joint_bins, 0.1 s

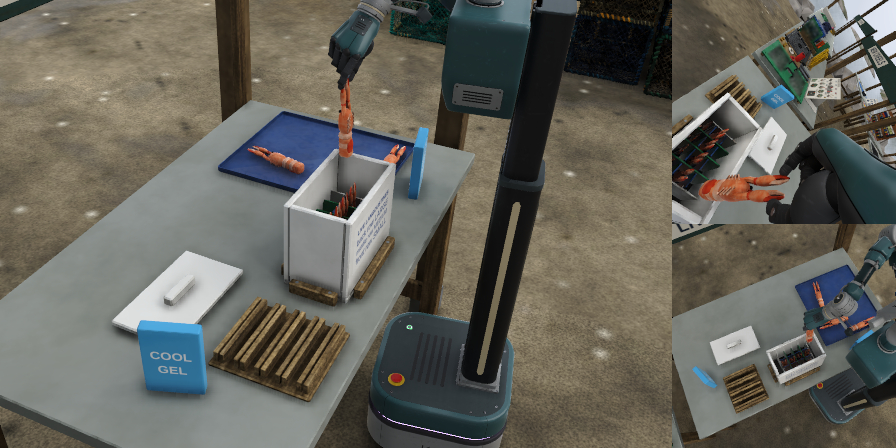R joints 121 18 -91 132 81 -56 41, 309 144 416, 27 -5 -96, 17 98 -1, 16, tips 15 26 124, 15 70 125, 6 44 63, -11 42 56, -22 42 51. Torso joints 730. Base. Camera -4 1546 1063, 18 -79 -58, -97 -25 4

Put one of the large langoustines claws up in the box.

127 125 128 126 127 128 129 2 128 128 128 128 128 128 128 128 128 128 128 128 128 128 128 128 128 128 128
